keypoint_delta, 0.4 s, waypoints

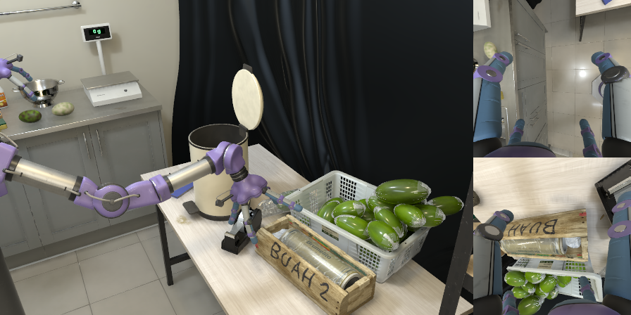R 62 897 1246, 44 89 -11, 40 -9 91, 195, tips 0 -108 179, 144 0 159, 0 109 179, -144 0 159. L -978 580 1765, 13 92 37, 93 2 -37, 195, tips 0 110 179, 110 0 179, 0 -110 179, -110 0 179. Camera 1812, -2 46 89, 100 4 0

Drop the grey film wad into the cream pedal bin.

R498564463470503507510504477i503500497m500500500r497500497 L500500500499501500499500500
